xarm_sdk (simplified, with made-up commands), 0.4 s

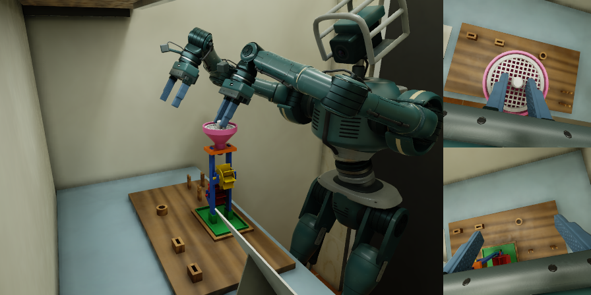R 549 -295 394, 51 -6 -85, -14 -99 -1, 110. L 471 -125 350, 50 -7 -86, -15 -99 0, 28. Base. Camera 995 648 588, -53 -78 -32, -83 56 0
right.set_servo_cartesian([549.4, -294.9, 394.4, -179.3, -31.2, -8.2])
right.set_gripper_position(850)
left.set_servo_cartesian([471.4, -125.1, 349.5, -179.9, -30.2, -8.4])
left.set_gripper_position(214)
base.move(0.0, 0.0, 0.0)

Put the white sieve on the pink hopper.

right.set_servo_cartesian([549.5, -294.9, 394.5, -179.3, -31.2, -8.2])
left.set_servo_cartesian([466.6, -124.6, 358.5, -179.9, -30.1, -8.4])
left.set_gripper_position(235)
base.move(-0.1, -0.1, 0.0)
